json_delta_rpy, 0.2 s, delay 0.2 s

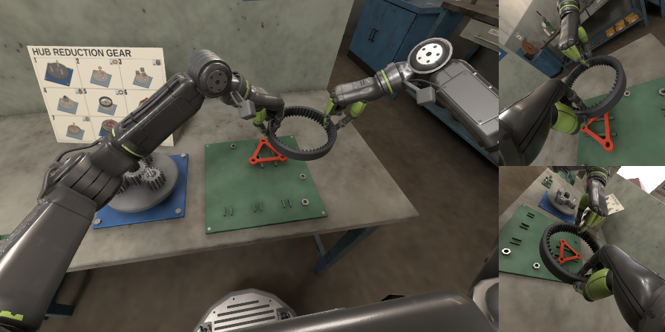R 493 -304 139, 6 17 -98, 34 92 18, 2, tips 15 33 124, 16 56 125, 6 45 63, -10 43 56, -22 42 51. L 498 -135 142, 6 -15 -99, -33 93 -17, 1, tips 14 -36 124, 16 -58 125, 7 -45 63, -10 -43 56, -22 -42 51. Base. Head -9 50. Camera 101 -18 489, 63 -10 -77, -16 -99 0

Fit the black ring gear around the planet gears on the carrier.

{"right": {"position": {"x": 0.0, "y": 0.5, "z": 0.2}, "grip": 0.00, "thumb": {"thumb_x": 0.6, "thumb_y": 1.1, "thumb_z": -0.8}}, "left": {"position": {"x": 0.0, "y": 0.5, "z": 0.1}, "grip": 0.00}, "base": {"forward": -0.1, "left": 60.1, "turn_left": 0.0}}
